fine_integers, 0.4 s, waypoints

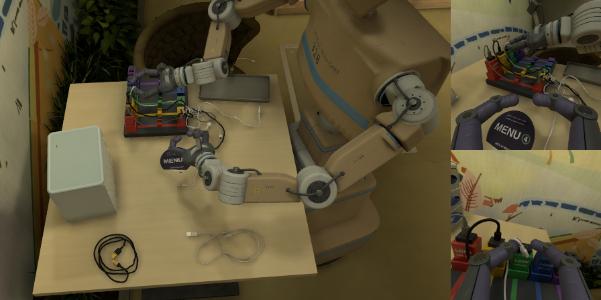R 629 -260 120, 91 -32 -25, -27 -94 22, 13, tips 0 -15 146, 0 15 147. L 534 -30 104, 16 -94 -31, -99 -17 0, 18, tips 0 17 130, 0 -17 131. Base. Camera 685 730 1124, -20 -53 -82, -94 34 1
62897,-26032,11969,22435,-1275,16634,1317,0,-1510,14583,0,1467,14651,53434,-2984,10441,15801,-13343,11431,1766,0,1721,12994,0,-1705,13064,0,0,0

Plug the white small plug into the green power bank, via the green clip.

62631,-25432,11983,22404,-1359,16762,1361,0,-1530,14588,0,1497,14597,53432,-3001,10424,15795,-13334,11435,1802,0,1709,12987,0,-1796,13074,-1,-7,0
